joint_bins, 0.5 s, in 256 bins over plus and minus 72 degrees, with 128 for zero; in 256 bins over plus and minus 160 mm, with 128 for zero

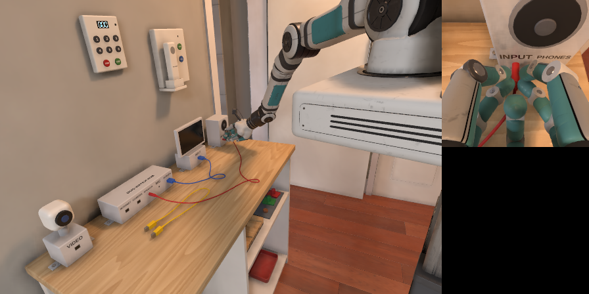R joints 32 91 51 97 37 12, 792 -281 43, 78 21 -59, -30 -70 -65, 20, tips 0 -22 147, 21 -7 146, 10 4 147, 13 -17 94, -4 -8 146. Torso joints 868. Base. Camera -38 570 512, 67 -63 -39, -71 -70 -9

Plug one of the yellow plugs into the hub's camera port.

128 128 128 128 128 128 46 128 128 128 128 128 128 128 135 127 128 128 128 119 130 127 128 128 128 128
